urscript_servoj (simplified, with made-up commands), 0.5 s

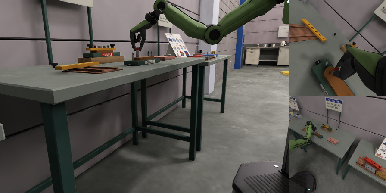R joints 50 12 72 -84 10, 711 -283 940, 4 -4 -100, 96 -28 5, 1, tips 16 35 124, 16 57 126, 7 45 63, -10 43 56. Torso joints 646. Base. Camera 827 725 944, -14 -96 -24, -99 15 -2
servoj([0.8812, 0.2029, 1.2611, -1.4652, 0.1667])
rq_move(252)
set_thumb([0.016, 0.035, 0.124])
set_index([0.016, 0.057, 0.126])
set_middle([0.007, 0.045, 0.063])
set_ring([-0.010, 0.043, 0.056])
set_torso([0.646])
set_base([0.000, 0.000, 0.0000])

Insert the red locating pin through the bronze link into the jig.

servoj([0.8389, 0.1971, 1.2575, -1.4193, 0.1748])
rq_move(255)
set_thumb([0.018, 0.056, 0.116])
set_index([0.020, 0.035, 0.116])
set_base([0.000, 0.000, -0.0012])
